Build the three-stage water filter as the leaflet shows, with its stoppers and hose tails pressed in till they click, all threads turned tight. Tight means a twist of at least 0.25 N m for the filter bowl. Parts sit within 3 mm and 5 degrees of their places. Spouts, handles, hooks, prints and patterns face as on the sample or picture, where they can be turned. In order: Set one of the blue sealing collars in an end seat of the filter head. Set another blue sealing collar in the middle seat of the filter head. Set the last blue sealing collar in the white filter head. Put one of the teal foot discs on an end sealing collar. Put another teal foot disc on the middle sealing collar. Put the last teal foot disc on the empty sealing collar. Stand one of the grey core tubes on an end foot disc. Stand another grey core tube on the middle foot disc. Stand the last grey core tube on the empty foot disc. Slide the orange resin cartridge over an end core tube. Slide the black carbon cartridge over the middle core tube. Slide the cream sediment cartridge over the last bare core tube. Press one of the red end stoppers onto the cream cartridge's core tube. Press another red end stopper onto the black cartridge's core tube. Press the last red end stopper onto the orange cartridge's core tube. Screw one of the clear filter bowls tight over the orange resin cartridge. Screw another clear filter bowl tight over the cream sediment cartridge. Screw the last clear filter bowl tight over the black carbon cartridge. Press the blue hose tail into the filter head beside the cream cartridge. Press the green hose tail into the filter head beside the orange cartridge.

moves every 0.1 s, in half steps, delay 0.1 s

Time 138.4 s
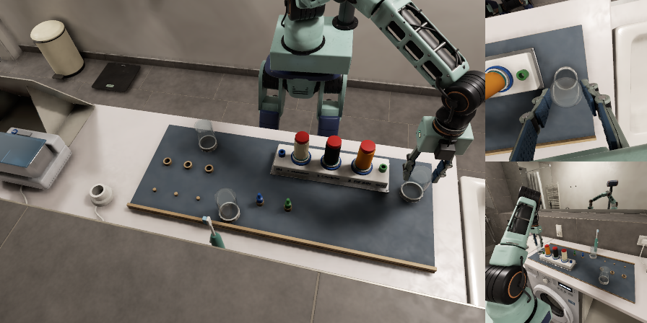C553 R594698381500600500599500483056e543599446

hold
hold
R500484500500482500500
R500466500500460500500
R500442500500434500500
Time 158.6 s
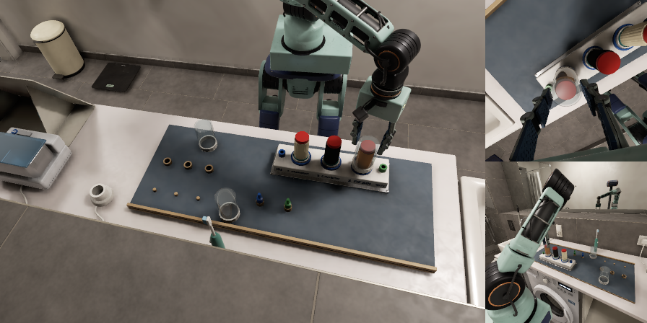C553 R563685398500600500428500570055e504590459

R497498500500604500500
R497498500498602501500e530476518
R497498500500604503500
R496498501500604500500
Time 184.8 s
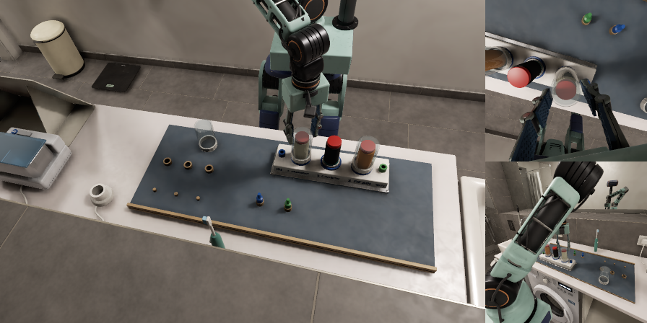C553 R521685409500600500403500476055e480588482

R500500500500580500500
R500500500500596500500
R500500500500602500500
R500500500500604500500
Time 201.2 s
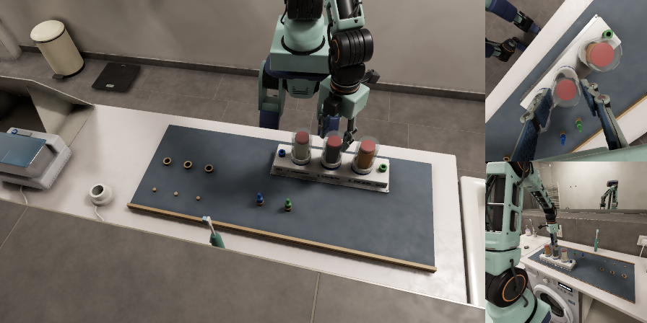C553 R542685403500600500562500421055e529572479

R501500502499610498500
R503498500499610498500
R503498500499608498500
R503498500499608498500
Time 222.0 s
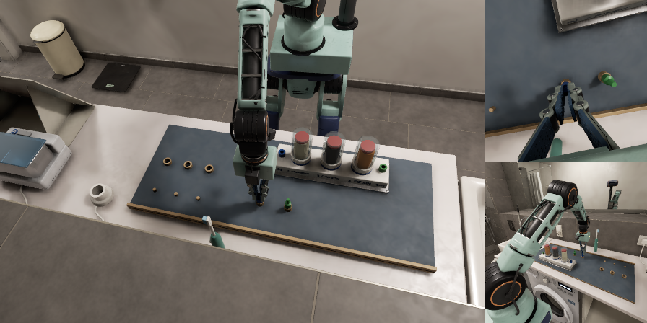C553 R490710377500600500598500480008e499598454

R501472502
R505456511500490500500
R513446525500478500500
R522432546500464500500
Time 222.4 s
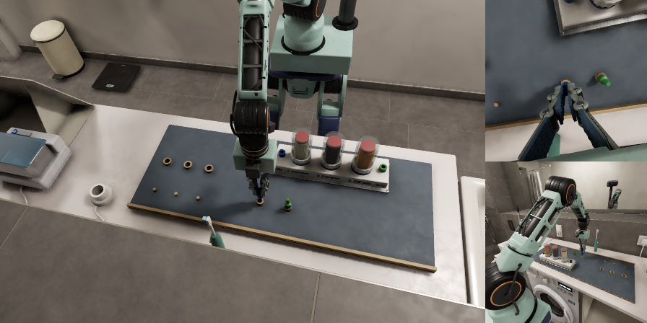C553 R491703379500600500599500485008e500595456

R531424561502452499500
R535424568503444500500
R537430570503438500500
R539434573502436499500
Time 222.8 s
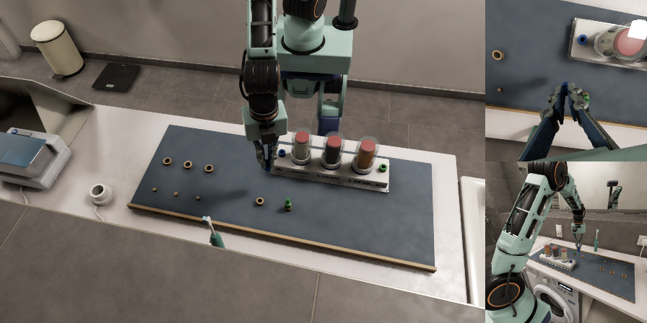C553 R499685394499600499596501529008e505579474

R537442574502436499500
R534472569503444500500
R531510559503452500500
R522552538502454499500
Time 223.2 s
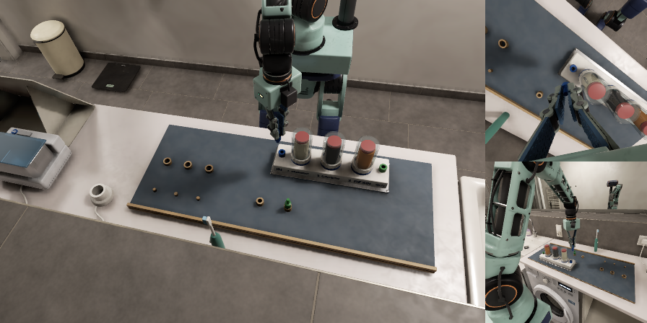C553 R506679409499600499575501566008e511571488

R510580522502454499500e471512483
R503574508502466499500
R501554502500478500500
R503526500
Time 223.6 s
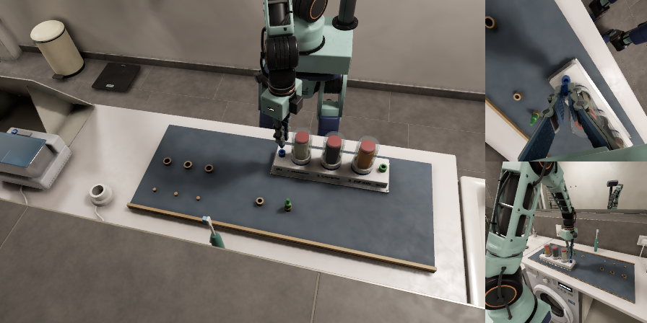C553 R508693412500600501556499583008e507574485

hold
R498500501500500500500
hold
hold
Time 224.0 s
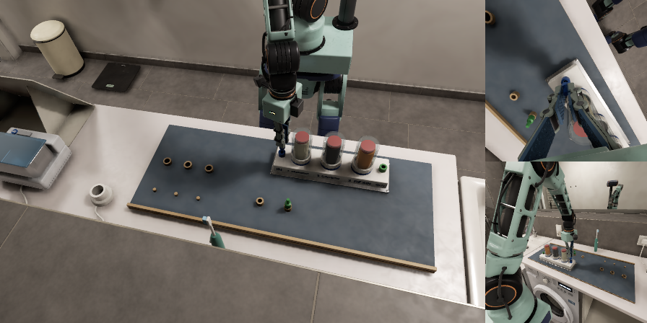C553 R508695412500600500554500584008e506574484

R499504498
R499508498
R500510500
R500512500
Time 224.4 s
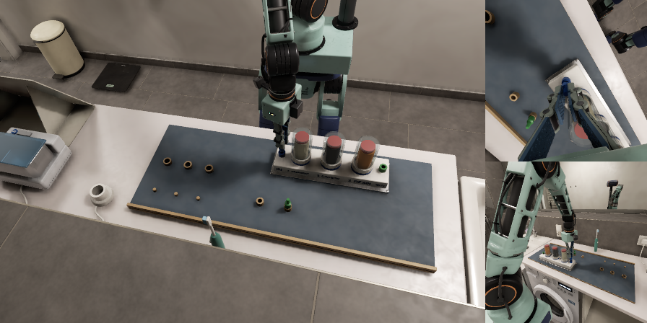C553 R508696412500600500554500584008e505575483

R502518499
R502520499
R500514500
hold
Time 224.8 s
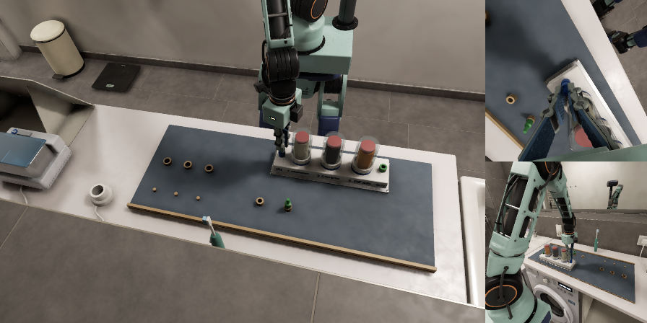C553 R508700412500600500554500584008e504576481

hold
R500510500
R500516500
R500524500
R500532500
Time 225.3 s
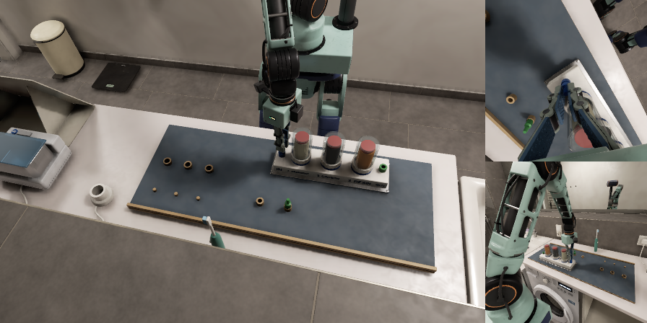C553 R508700412500600500554500584008e504576481

R500534500
R499536498
hold
hold
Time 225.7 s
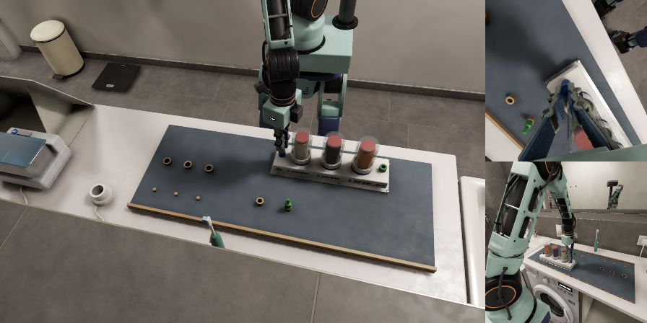C553 R508700412500600500554501584008e504577480

R500516500
R500500500
R500496500
hold
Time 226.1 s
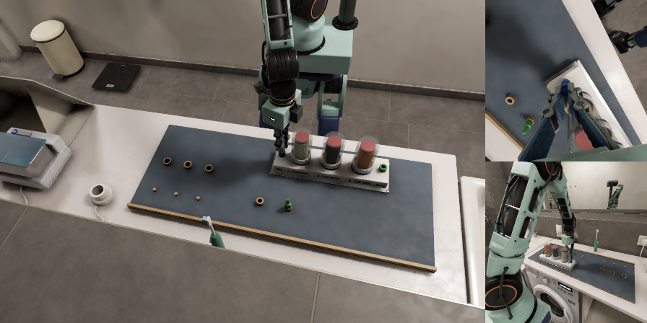C553 R508700412500600500554500584008e504576481

hold
R500496500500500500514
hold
hold
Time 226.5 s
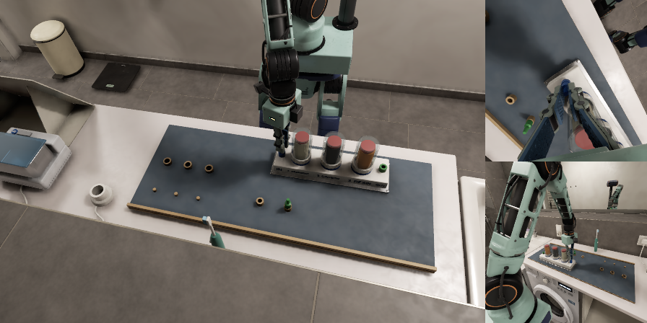C553 R508700412500600500554500584019e504576481

hold
R500492500
R500474500500504500500
R502450499500512500500
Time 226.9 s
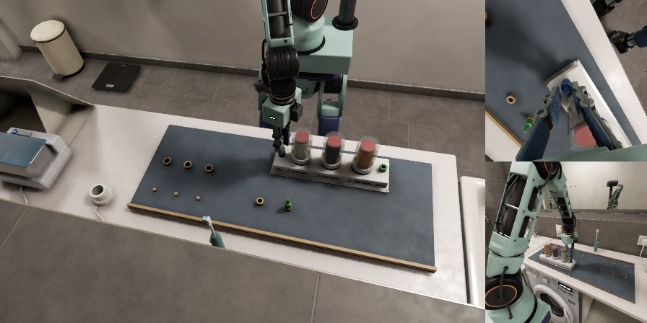C553 R508697412500600500555500584022e505575483

R502426499500520500500
R501414492500530500503
R501416480502540499503
R501440460502546499500
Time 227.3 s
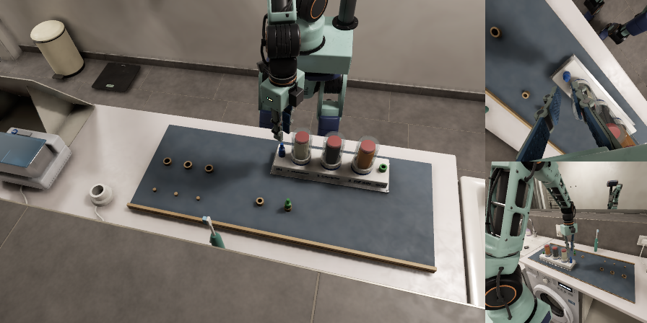C553 R508680410500600500572500569025e511571489

R502474440502550499500
R503510424502554499500
R503538417500558500500
R503554417498560501500
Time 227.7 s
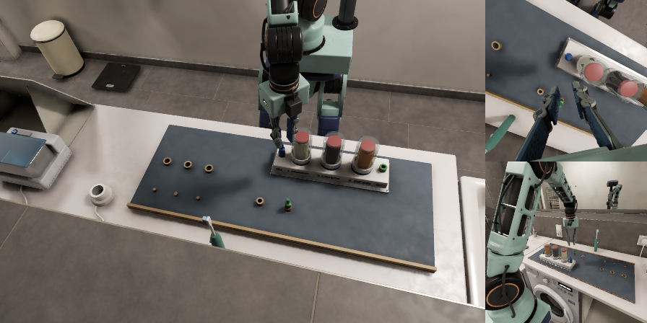C553 R508678397500600501591499540025e509575480

R504560419498560501500
R505562423497556500500
R504564426497550500500
R502558440498538501500e499550442
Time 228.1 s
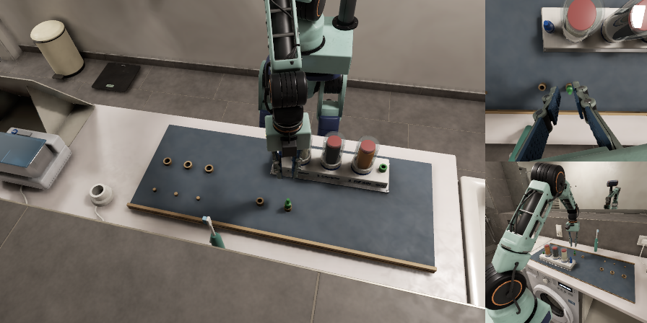C553 R509691380500600501600500498025e508586462

R501546460498526501500
R501530480497514500500
hold
R499502498
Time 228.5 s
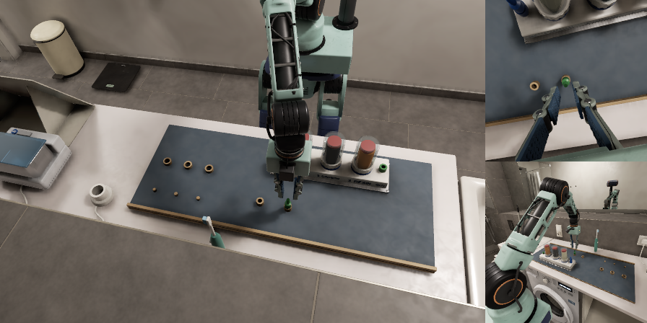C553 R510700372500600501598500481025e508595452

R499500498498500501500
R500500500
hold
R498506501
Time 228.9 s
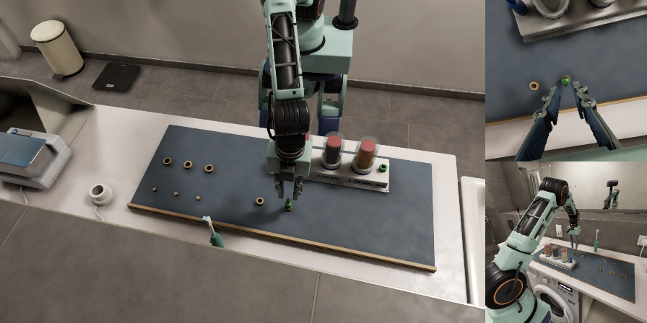C553 R510700372500600500598500481025e508595452

R497516500
R500528500
R500536500
R500536500
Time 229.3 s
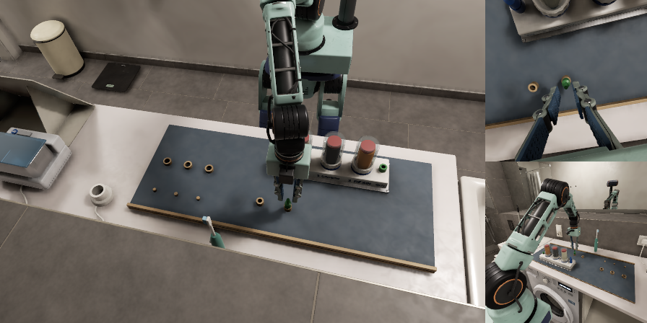C553 R509704372500600500598500481025e508596452

R500530500
R500522500500500500475
R500512500
R500504500
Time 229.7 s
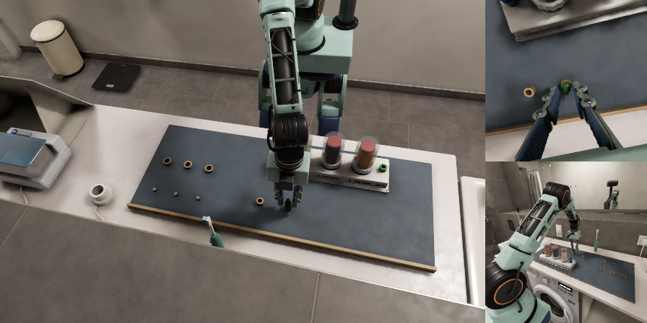C553 R509710372500600501598500481025e507598449

hold
R500500500
hold
hold
hold
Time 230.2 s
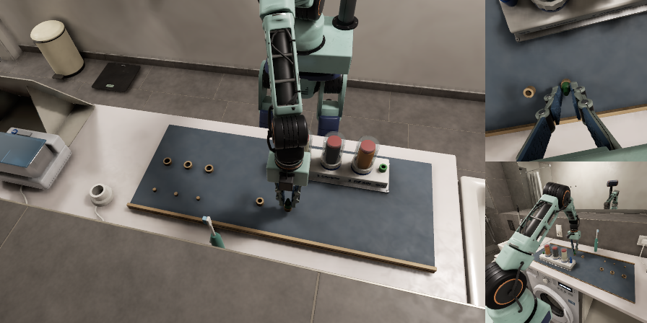C553 R509710372500600500598500481013e507598449

hold
R500488500
R503472500
R507452503500506500500
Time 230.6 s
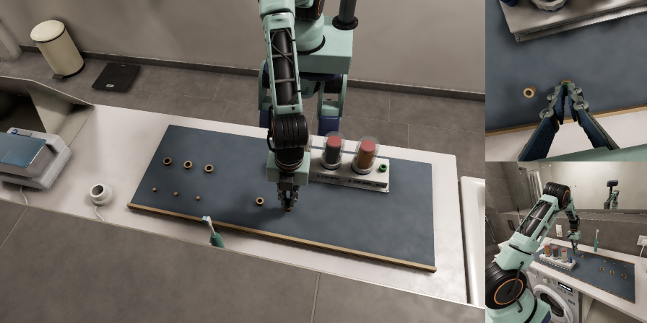C553 R509709372500600500598500481008e507598450

R513438505500514500500
R532426511500522500500
R554422518500528500500
R572430526500532500500
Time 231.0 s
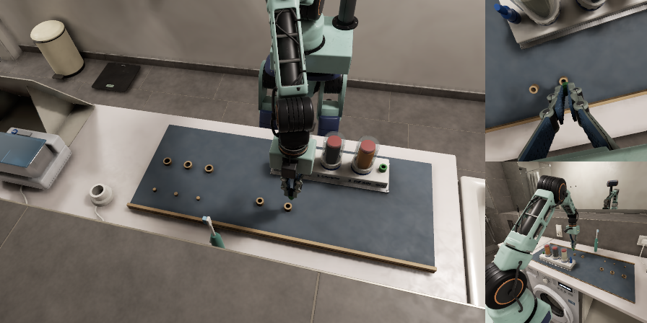C553 R514694374500600500595500468008e513589456

R580442527502536499500
R583454528502536499500
R581460529502536499500
R580464527502536499500
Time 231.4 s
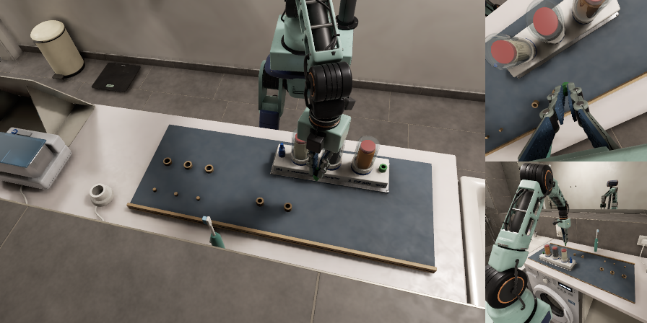C553 R530683379500600500585500447008e520583461

R579466525500536497500
R577466527500538500500e528484522
R576464528500538500500
R577466527500536500500
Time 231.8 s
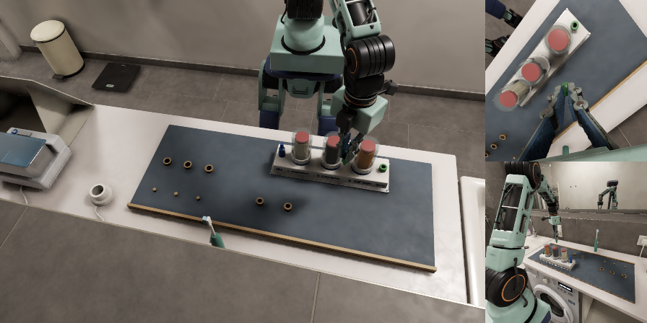C553 R549674386499600500564500423008e530578468

R580470527502536499500
R586484528500536497500
R583502528500536497500
R568538523500536500500
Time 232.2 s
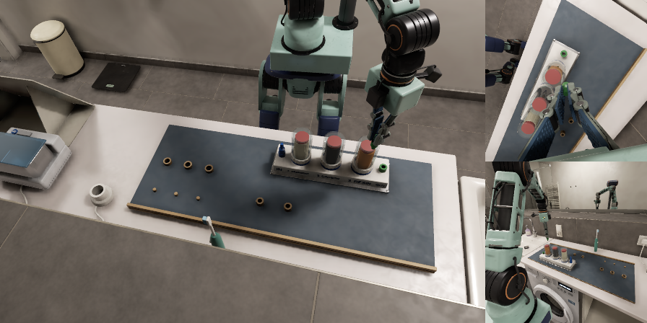C553 R567669392500600500541500409008e537577471

R548572516500534500500
R527594508499532498500
R511596502499528498500
R503578500499522498500
